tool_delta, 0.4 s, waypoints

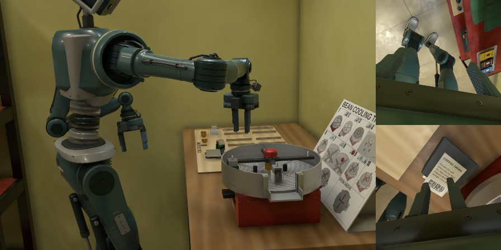R 166 367 1400, 0 100 0, 83 -1 -56, 31. L -252 512 1718, 13 97 -20, 83 -21 -51, 110. Base. Camera 549, -1 24 97, 100 5 0

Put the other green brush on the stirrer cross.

R586419520501500521500 L500500500500501500500
